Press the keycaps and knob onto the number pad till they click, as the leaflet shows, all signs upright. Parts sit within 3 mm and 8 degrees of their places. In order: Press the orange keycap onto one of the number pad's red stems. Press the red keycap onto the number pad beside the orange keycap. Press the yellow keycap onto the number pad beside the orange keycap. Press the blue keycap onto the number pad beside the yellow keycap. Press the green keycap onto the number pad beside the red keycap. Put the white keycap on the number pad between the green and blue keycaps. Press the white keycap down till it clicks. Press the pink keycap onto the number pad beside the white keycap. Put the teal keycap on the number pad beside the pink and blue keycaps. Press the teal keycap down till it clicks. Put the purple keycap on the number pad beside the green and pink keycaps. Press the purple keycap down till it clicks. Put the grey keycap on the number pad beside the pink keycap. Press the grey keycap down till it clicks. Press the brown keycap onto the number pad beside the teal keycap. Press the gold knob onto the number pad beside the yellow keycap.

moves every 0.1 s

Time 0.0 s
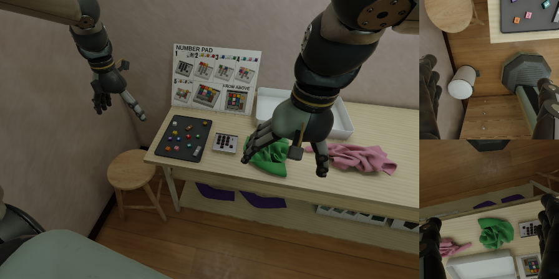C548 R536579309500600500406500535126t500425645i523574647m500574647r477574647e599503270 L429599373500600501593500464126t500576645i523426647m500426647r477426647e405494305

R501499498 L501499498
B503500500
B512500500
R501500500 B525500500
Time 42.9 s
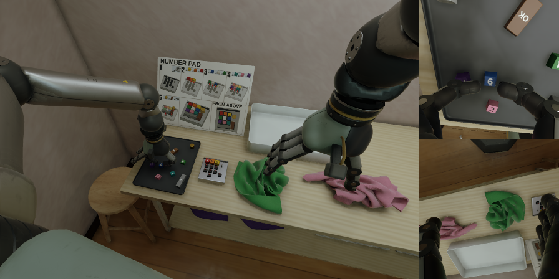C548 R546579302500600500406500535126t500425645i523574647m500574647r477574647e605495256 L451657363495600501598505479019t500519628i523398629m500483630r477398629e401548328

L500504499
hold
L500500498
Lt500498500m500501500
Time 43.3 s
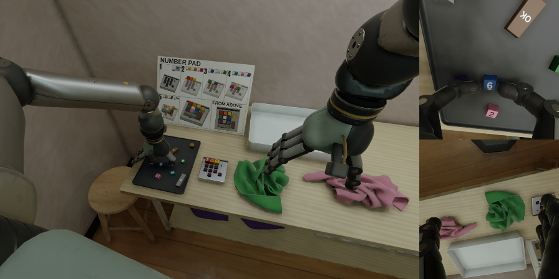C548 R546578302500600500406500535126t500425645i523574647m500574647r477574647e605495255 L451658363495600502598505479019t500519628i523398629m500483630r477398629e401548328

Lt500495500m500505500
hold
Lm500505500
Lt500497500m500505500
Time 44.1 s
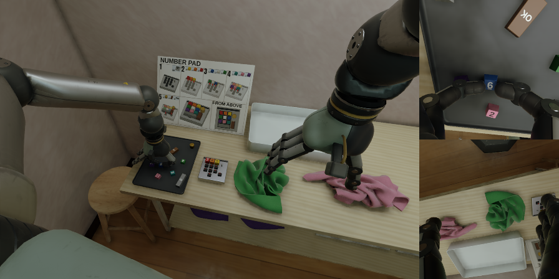C548 R546578302500600500406500535126t500425645i523574647m500574647r477574647e605495255 L451658362495600502598505479010t500516628i523400632m500488630r477401632e401548328

Lt500497499i500506505r500506505
Li500506505r500506505
Li500507505r500506505
Lm500505498r500504503
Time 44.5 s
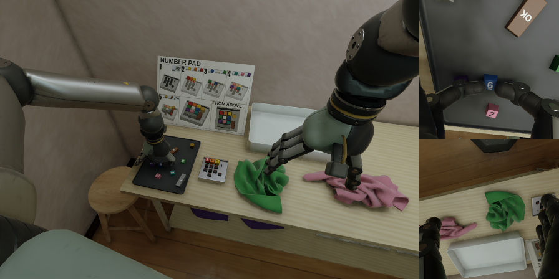C548 R546578302500600500406500535126t500425645i523574647m500574647r477574647e605495255 L451658363495600502598505479010t500516629i523408638m500488630r477408638e401548328

L501497499
L503489499i500503502
L507481499t500496498i500504502
L516477498
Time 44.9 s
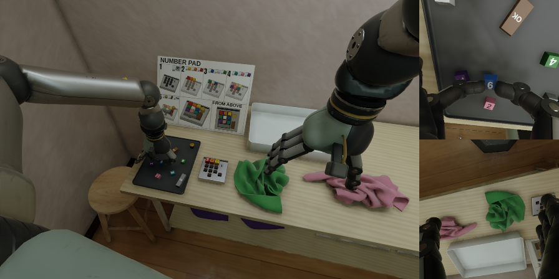C548 R546578302500600500406500535126t500425645i523574647m500574647r477574647e605495255 L453652362495600502598505479010t500516629i523413641m500488631r477409638e401546328

L528477496
L540480495i500503502m500506497
L552483495
L559489494e549492519
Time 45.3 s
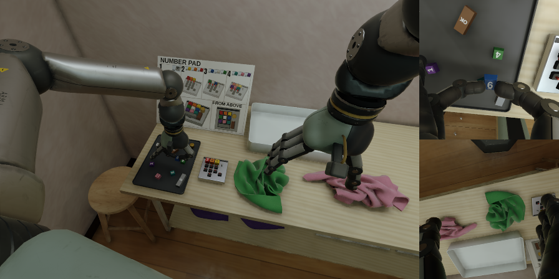C548 R547578302500600500406500535126t500425645i523574647m500574647r477574647e605495255 L472645361495600502598505479010t500516629i523416643m500488631r477409638e412543333

L563494494
L560498494499501500500
L554502493e552500510
L542506494e546496505
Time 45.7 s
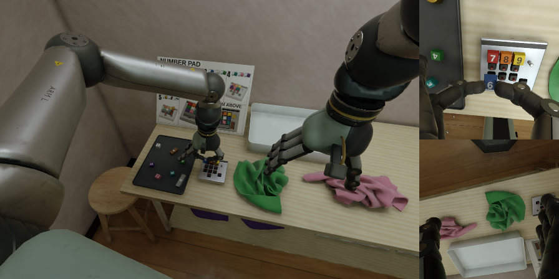C548 R546579301500600500406500535126t500425645i523574647m500574647r477574647e605495255 L497646358495600500597505478010t500516629i523417643m500488631r477409638e435543339

L531509496i500499499
L519510497
L509508499
L502505499i500501500
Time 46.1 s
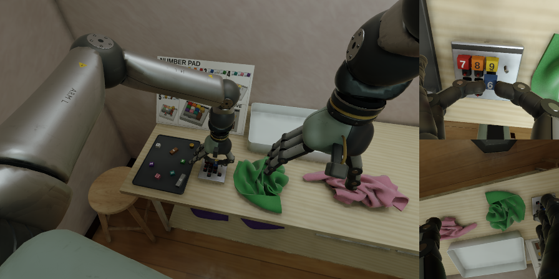C548 R546578301500600500406500535126t500425645i523574647m500574647r477574647e605495255 L505649358495600500597505478010t500516629i523416642m500488631r477409638e445543340

L500501499
hold
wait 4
L499499499
hold
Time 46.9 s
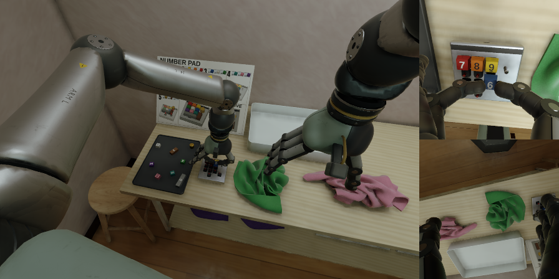C548 R546578301500600500406500535126t500425645i523574647m500574647r477574647e605495255 L505649358495600501597505478010t500516629i523418643m500488631r477409638e445543340

hold
hold
L499500499
L500502498501499500500
L500504498501498501500
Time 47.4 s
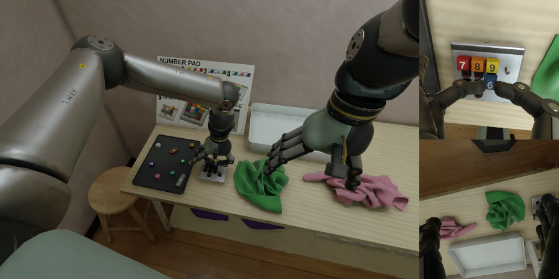C548 R546578301500600500406500535126t500425645i523574647m500574647r477574647e605495255 L505650358495600501598505479010t500516629i523418643m500488631r477409638e445544340

L500504498
L500503499
L500503499
L500503499
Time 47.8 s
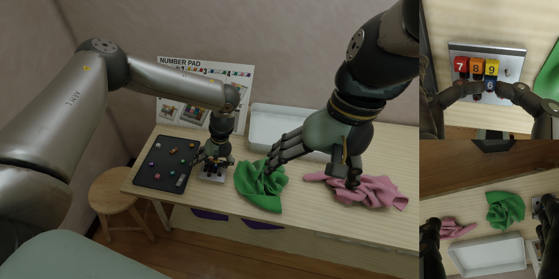C548 R546578301500600500406500535126t500425645i523574647m500574647r477574647e605495255 L505652357494600501598506480010t500516629i523418643m500488631r477409638e446545340

L499502499
L499503499
L499504499
L499505499
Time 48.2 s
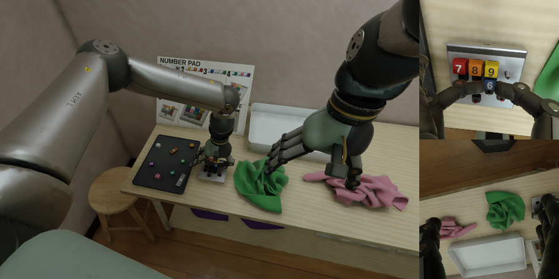C548 R546578301500600500406500535126t500425645i523574647m500574647r477574647e605495256 L505653358494600502598506480010t500515628i523418643m500488630r477409638e447546341

hold
L499499499
hold
hold
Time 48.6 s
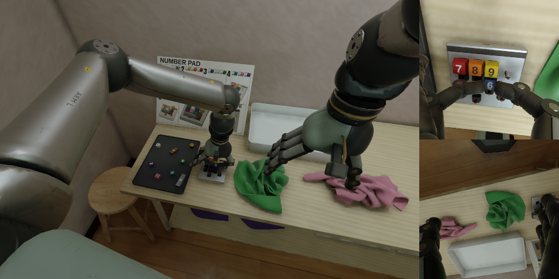C548 R546579302500600500406500535126t500425645i523574647m500574647r477574647e605495255 L505653358494600501598506480010t500515629i523418643m500488630r477409638e447546340

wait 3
Lt500498499m500504498
Lt500499500m500501500
Lt500501500m500499500
hold
Lt500502500m500498500
Lt500502500m500498500
Lt500504500m500496500
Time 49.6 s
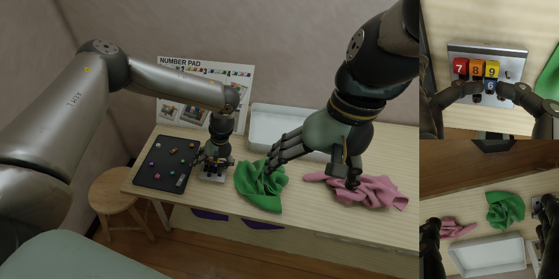C548 R546578301500600500406500535126t500425645i523574647m500574647r477574647e605495255 L505653358494600501598506480013t500517629i523418643m500487631r477409638e447546340

Lt500503500i500495498m500496500r500497498
Lt500501500i500489493r500494495
Li500487491r500492493
Li500487491r500493494
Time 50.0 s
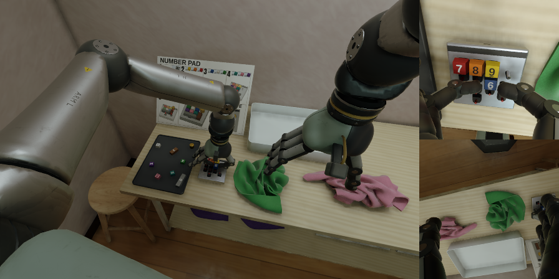C548 R546578301500600500406500535126t500425645i523574647m500574647r477574647e605495255 L505653358494600501598506480019t500519629i523408637m500483631r477406636e447546340

Li500490493r500493494
L499496499i500494495
L496489500r500494495
L489483502500501500500i500499499
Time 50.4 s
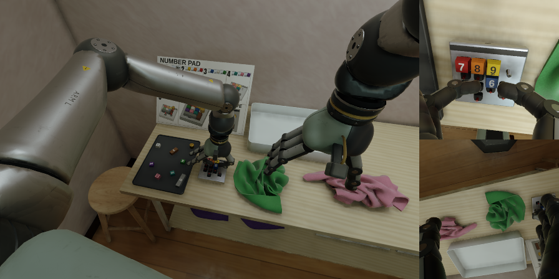C548 R546578301500600500406500535126t500425645i523574647m500574647r477574647e605495255 L504651358494600501598506480019t500519629i523400632m500483631r477402633e445544340

L477482505500502500500i500496496
L464485508500503500500i500496496
L453491511500504500500r500499499
L450498513500504500500i500496496
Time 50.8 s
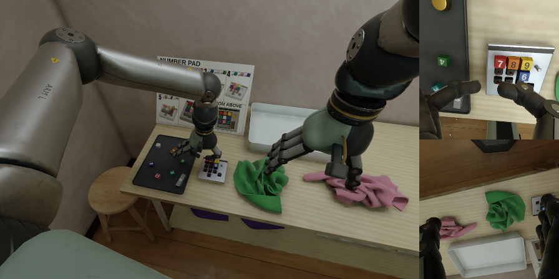C548 R546578301500600500406500535126t500425645i523574647m500574647r477574647e605495255 L490645362494600502597506475019t500519629i523400632m500483631r477398630e432540339

L452505512500503500500i500496496
L462511509500503500500r500498498
L477515505r500498498
L488515502500501500500
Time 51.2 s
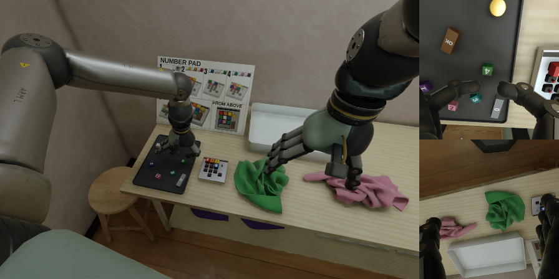C548 R546578301500600500406500535126t500425645i523574647m500574647r477574647e606495255 L473650366495600502596505471019t500519629i523400632m500483631r477399631e420542336

L495509500
hold
hold
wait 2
L501499499
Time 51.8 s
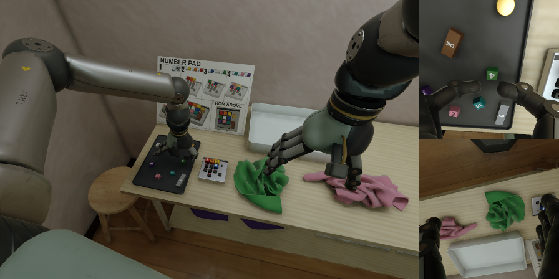C548 R546578301500600500406500535126t500425645i523574647m500574647r477574647e605495255 L472652366495600502596505471019t500519629i523400632m500483631r477399631e419543336

L502499499
hold
hold
hold
L500502499
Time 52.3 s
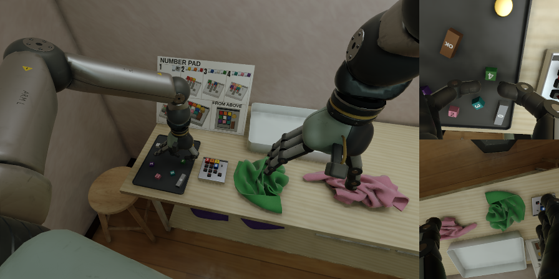C548 R546578301500600500406500535126t500425645i523574647m500574647r477574647e605495255 L472652366495600502596506471019t500519629i523400632m500483631r477399631e419543336

L500506499
L500510499
L500511499499499500500
L500508499
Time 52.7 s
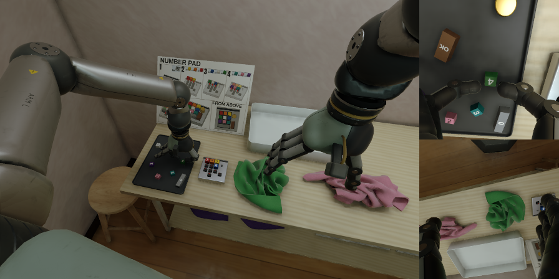C548 R546578301500600500406500535126t500425645i523574647m500574647r477574647e605495255 L472656367495600501596505472019t500519629i523400632m500483631r477399631e420546337

L501504499e506499502
Le503499501
hold
hold
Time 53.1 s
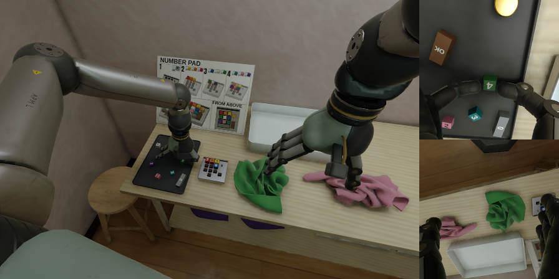C548 R546578301500600500406500535126t500425645i523574647m500574647r477574647e605494255 L472657366495600501596505472019t500519629i523400632m500483631r477399631e421546337

Lt500498500i500497497m500502500r500498498
Lt500495500m500505500
Lm500505500
Lt500496500m500505500
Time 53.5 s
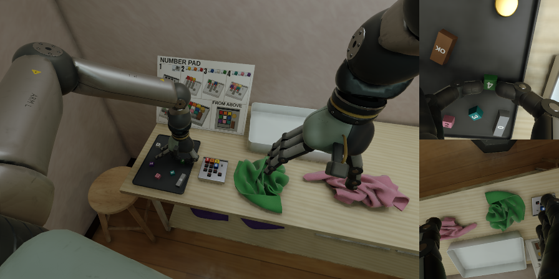C548 R546578301500600500406500535126t500425645i523574647m500574647r477574647e605494255 L472657367495600501596505472012t500516629i523401632m500486631r477400631e421546337

Lt500497500m500505500
Lt500502500m500501499
Lt500500499i500498498m500504498r500499499
L500500499t500498498i500501501m500505496r500502502
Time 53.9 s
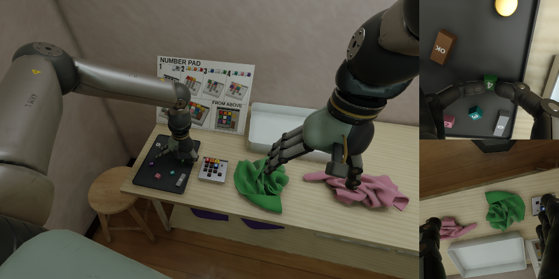C548 R546578301500600500406500535126t500425645i523574647m500574647r477574647e605494255 L472657367495600501596505472010t500516629i523401633m500488631r477400632e421546337

Li500503503m500504497r500505504
Lt500497499i500504503m500505498r500505504
Li500504503r500505504
Li500504503r500505503
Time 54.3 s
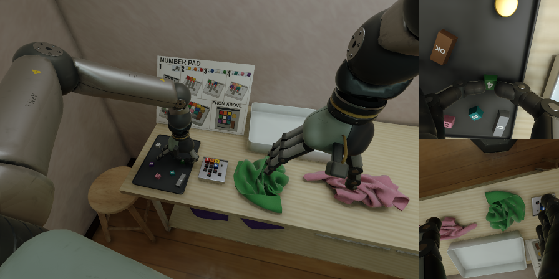C548 R546578301500600500406500535126t500425645i523574647m500574647r477574647e605494255 L472657367495600501596505472009t500515629i523406636m500488631r477405636e421546337

Li500504503r500503502
L500499499r500503502
L500495499i500501501r500505503
L500491498501499500500
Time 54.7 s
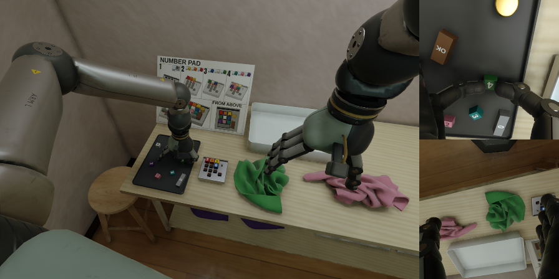C548 R546578301500600500406500535126t500425645i523574647m500574647r477574647e605494255 L472657367495600501596505472009t500516629i523409639m500489631r477410639e421545337

L501488498501496500500t500496498r500503502
L502487499500494500500r500503501
L504488499500490500500
L504489498500485500500
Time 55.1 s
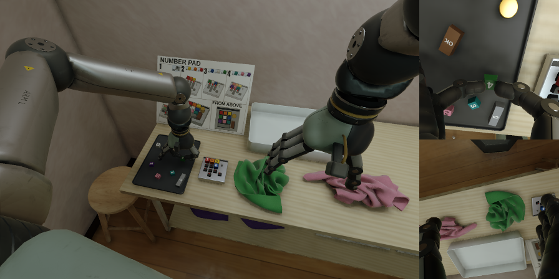C548 R546578301500600500406500535126t500425645i523574647m500574647r477574647e605494255 L473652366495600501598505481009t500515629i523410639m500488631r477416642e420543336

L506489497500479500500m500506497r500502501
L507489497500475500500
L508490496500470501500
L509491496500465501500
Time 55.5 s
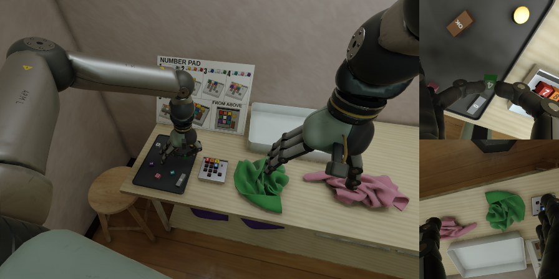C548 R546578301500600500406500535126t500425645i523574647m500574647r477574647e605494255 L476647365495600499598505520009t500515629i523410639m500488631r477417643e421543337

L511492496500461500500e506501502
L512493496500457500500e507495502
L513493496501453500500e508495502
L513494495501450500500e508499502
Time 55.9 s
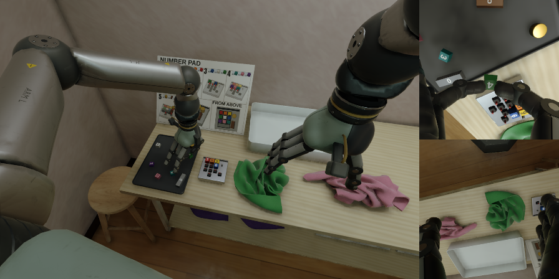C548 R546578301500600500406500535126t500425645i523574647m500574647r477574647e605494255 L481645364497600497566505575009t500515629i523410639m500488631r477417643e423543337

L513496495500450500500e508499502
L513497495500449500500e508502502
L513498495500448500500e504506501
L512499495500449500500e504503501
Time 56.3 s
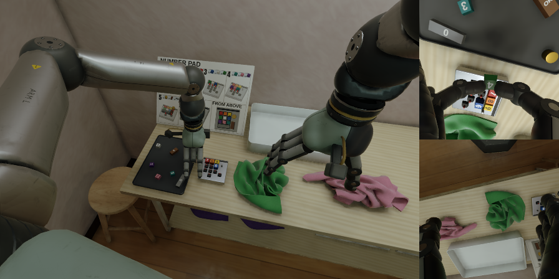C548 R546578301500600500406500535126t500425645i523574647m500574647r477574647e605495255 L487644362500600495495505600009t500515629i523410639m500488631r477417643e425543338

L512500495500451500500e505502501
L512500495500455500500e504504502
L510502495500459500500
L509502497500463500500
